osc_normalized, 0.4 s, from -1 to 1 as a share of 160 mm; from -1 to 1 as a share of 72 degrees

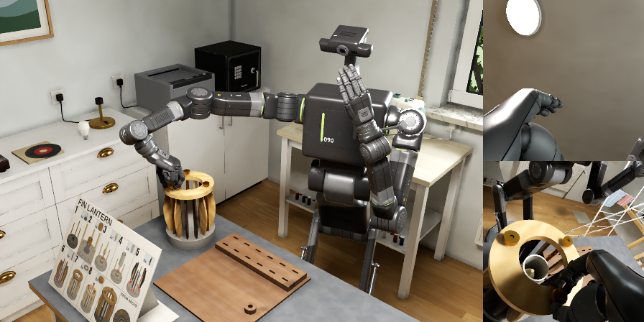R 420 -497 1081, 0 0 -100, -36 93 0, 19, tips 15 30 124, 23 64 125, 6 64 125, -9 40 65, -21 39 59. L 222 38 1453, -58 -62 53, -65 -4 -76, 96, tips 15 12 123, 21 -106 124, 4 -106 125, -13 -107 122, -28 -104 102. Base. Camera 1669 295 1885, -83 -35 -44, -39 92 0

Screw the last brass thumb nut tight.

[-0.001, 0.004, -0.007, 0.000, -0.004, -0.348, 0.96, 0.000, 0.023, -0.008, 0.002, -0.015, -0.008, -0.005, -0.015, -0.003, -0.006, -0.003, -0.016, 0.006, 0.006, -0.019, 0.002, -0.001, 0.000, 0.000, 0.000, 0.000, -1.00, 0.000, 0.000, 0.000, 0.000, 0.000, 0.000, 0.000, 0.000, 0.000, 0.000, 0.000, 0.000, 0.000, 0.000, 0.000, 0.000, 0.000, 0.000]
